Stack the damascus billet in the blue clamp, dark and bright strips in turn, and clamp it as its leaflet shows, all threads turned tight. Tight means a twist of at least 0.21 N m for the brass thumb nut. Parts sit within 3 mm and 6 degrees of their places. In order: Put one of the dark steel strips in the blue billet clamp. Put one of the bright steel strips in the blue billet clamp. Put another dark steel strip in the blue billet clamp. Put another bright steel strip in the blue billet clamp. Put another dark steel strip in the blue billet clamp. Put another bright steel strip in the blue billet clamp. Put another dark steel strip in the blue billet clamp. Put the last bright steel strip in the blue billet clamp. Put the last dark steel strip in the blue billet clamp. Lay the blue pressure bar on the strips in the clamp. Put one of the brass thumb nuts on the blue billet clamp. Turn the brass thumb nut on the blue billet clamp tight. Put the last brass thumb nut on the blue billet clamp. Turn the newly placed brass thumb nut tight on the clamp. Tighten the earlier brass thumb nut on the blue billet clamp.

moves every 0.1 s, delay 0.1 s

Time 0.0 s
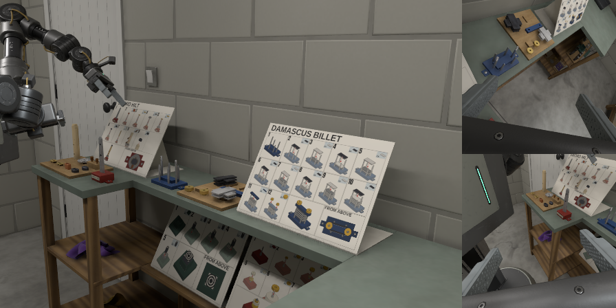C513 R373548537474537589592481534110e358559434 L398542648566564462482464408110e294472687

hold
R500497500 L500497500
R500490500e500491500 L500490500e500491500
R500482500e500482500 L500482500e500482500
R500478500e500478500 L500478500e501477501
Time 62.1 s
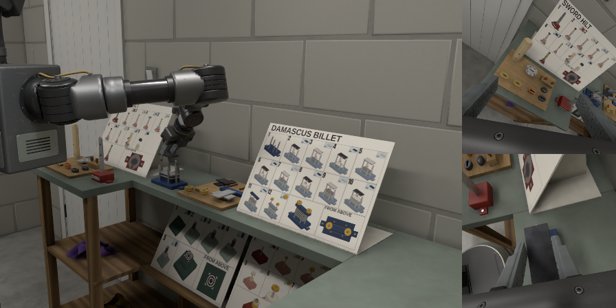C513 R441591649454575548572500569035e484521556 L292533684560564548579464449110e218462602

hold
R499499499
hold
hold
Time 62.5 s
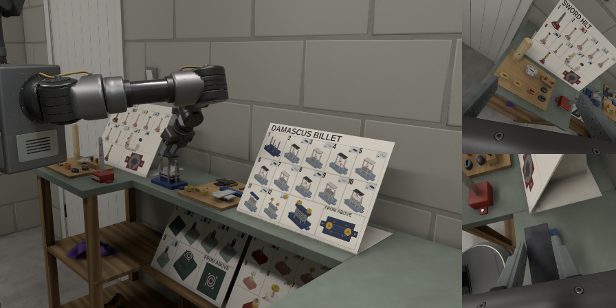C513 R441591649455575548572500569035e484521556 L292533684560564548579464449110e218462602

R500501500
R500504500499500500500
R500508500
R500512500
R500519500
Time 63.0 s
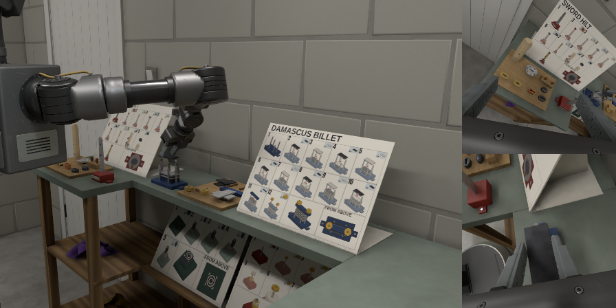C513 R441592649455576547572500569035e484522556 L292533684560564548579464449110e218462602

R500524500e500510504
R501525500
R501524500
R500518500
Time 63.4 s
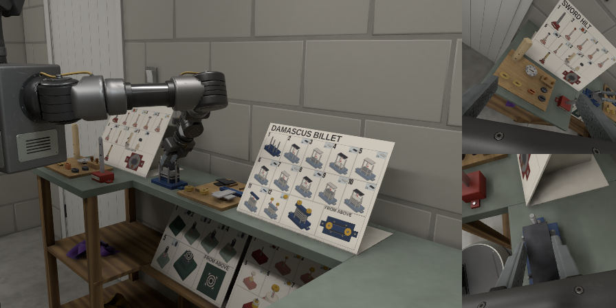C513 R441601649454576547572500569036e484526558 L292533684560564548579464449110e218462602

R500510499
R500504499
hold
R500501500
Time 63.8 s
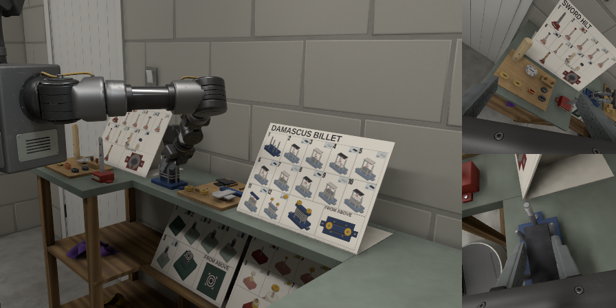C513 R441606649455576547572500569035e484529559 L292533684560564548579464449110e218462602

hold
R500501500500500500512
hold
hold
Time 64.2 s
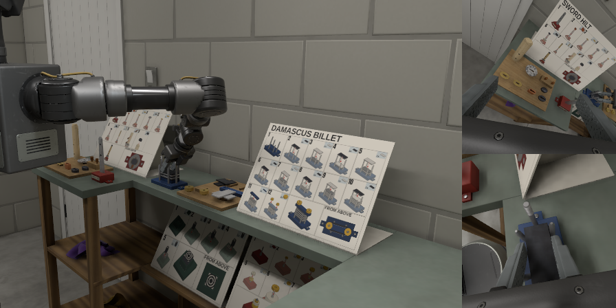C513 R441607649455576547572500569035e484529559 L292533684560564548579464449110e218462602

hold
hold
hold
hold
R500492500
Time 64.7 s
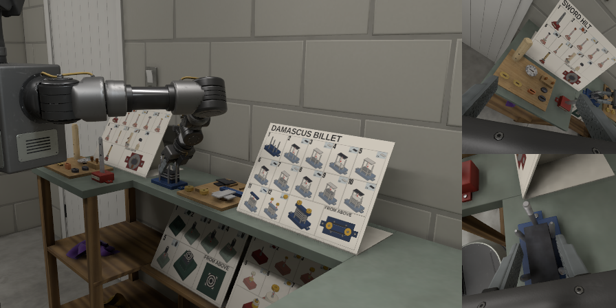C513 R441607649455576547572500569047e484529559 L292533684560564548579464449110e218462602

R500483500
R500470499500501500500
R502462498500502500500
R507464493500505500500
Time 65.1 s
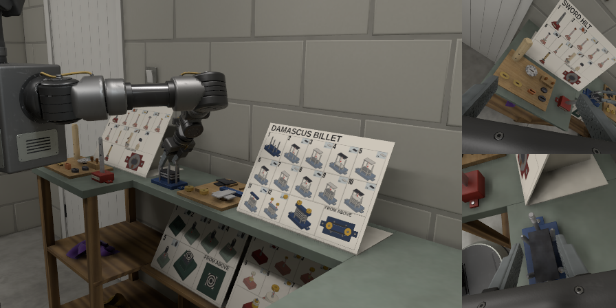C513 R441598649455576548573500568047e484525557 L292533684560564548579464449110e218462602

R513473488500510500500
R519486482500515500500
R524494478500518500500
R526498476499519500500
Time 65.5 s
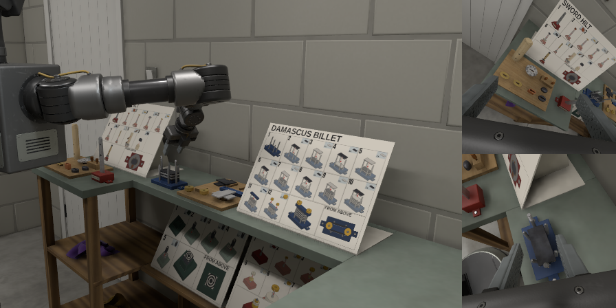C513 R449588642466576555585500552047e487520544 L292533684560564548579464449110e218462602

R527499476499520500500e503499468
R525501477499520500500e502498470
R526503476499520499500
R526504475500520499500
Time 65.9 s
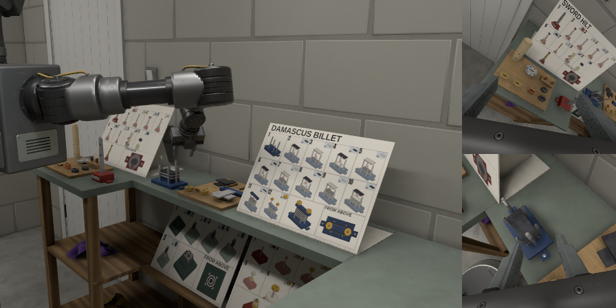C513 R459588633481577561596500529047e488520534 L292533684560564548579464449110e218462602

R527506475500520500500
R527507475499520500500
R526506475499520500500
R526506475499520500500
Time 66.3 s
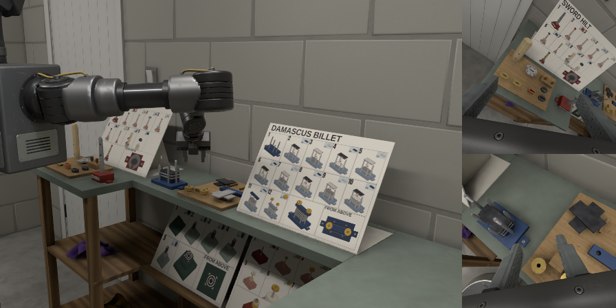C513 R470591623500577564600500500047e488522522 L292533684560564548579464449110e218462602

R526506475499520500500
R526507476499520500500e498501486
R526507476499520500500e498499488
R526506476500521500500
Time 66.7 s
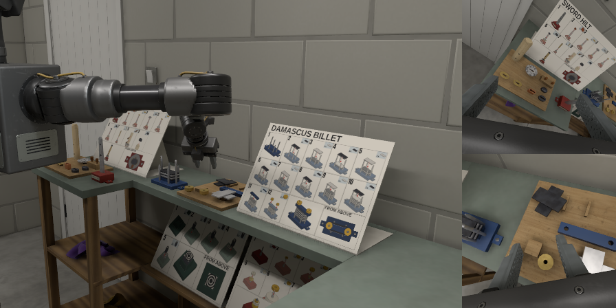C513 R482594611520578560595500467047e487523512 L292533684560564548579464449110e218462602

R525506475499520500500
R525507476499520500500
R524508478499520499500
R518511483499520499500
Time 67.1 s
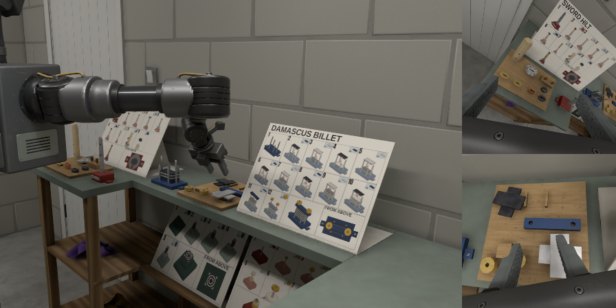C513 R492596602534578552583500445047e486524509 L292533684560564548579464449110e218462602

R511514489500518500500
R505513495500513500500
R502510498499509500500
R501505499
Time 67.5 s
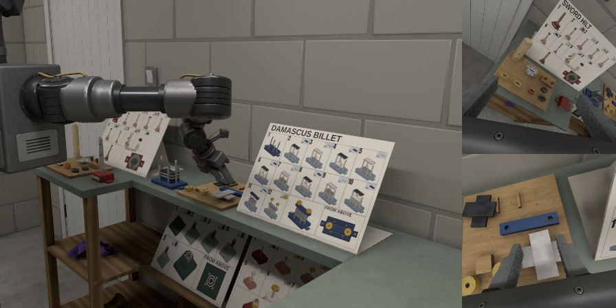C513 R496602598546578542568500426047e487525515 L292533684560564548579464449110e218462602

R500502500500502500500
R500500500
hold
R500501500
R499505501499498500500
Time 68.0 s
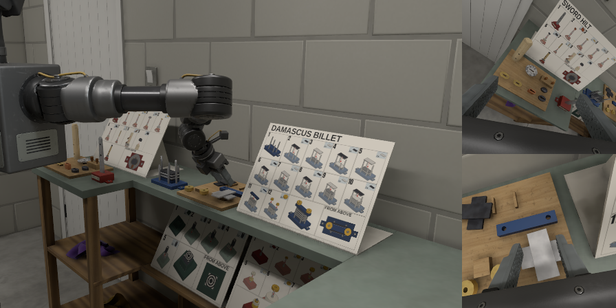C513 R496602598547578541566500425047e488525516 L292533684560564548579464449110e218462602

R499511501499496500500
R499517500500495500500e499505494
R500519499500495501500e500507492
R500514500500496501500
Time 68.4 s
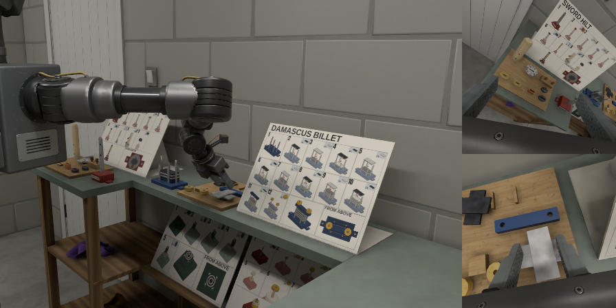C513 R496608598544579543570499429047e487527514 L292533684560564548579464449110e218462602

R500509500
R499504500
hold
R500500499
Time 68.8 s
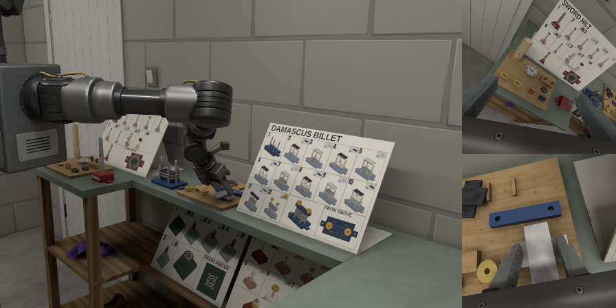C513 R496611598543579544572500431047e487529513 L292533684560564548579464449110e218462602

R500500500
R500500500500500500460
R500500500500500500460
R500500500500500500460
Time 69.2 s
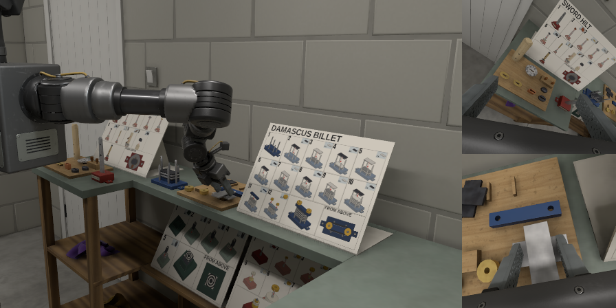C513 R496611598543579544572500431047e487529513 L292533684560564548579464449110e218462602

R500500500500500500460
R500500501500500500490
R500500501500500500490
R500500500500500500490
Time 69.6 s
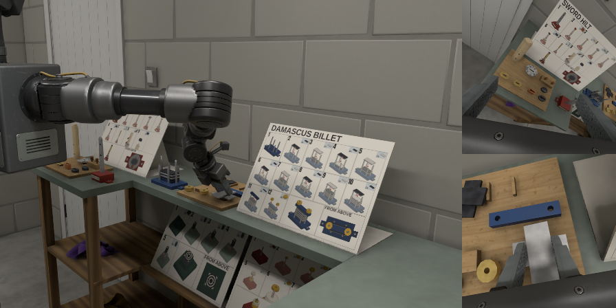C513 R496611598543579544572500431035e487529513 L292533684560564548579464449110e218462602

hold
R500500500
hold
hold
hold
R500500499
R500500500
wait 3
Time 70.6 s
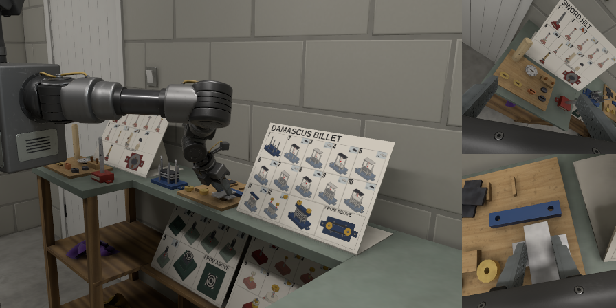C513 R496611598543579544572500431035e487529513 L292533684560564548579464449110e218462602

R500496500
R500491500500498500500
R499482501500493500500
R497476502500489500500
R492474507500485500500
